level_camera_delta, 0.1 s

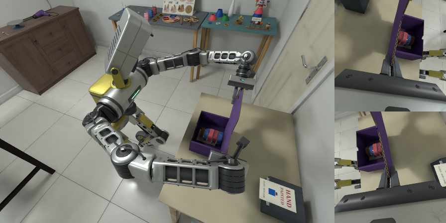R 188 547 239, 25 77 59, 92 0 -39, 5. L 303 546 510, -25 76 -59, -92 0 39, 5. Base. Camera 1502, -3 76 65, 100 5 0

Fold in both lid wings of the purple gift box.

R500500500500500500497 L500500500500500500497
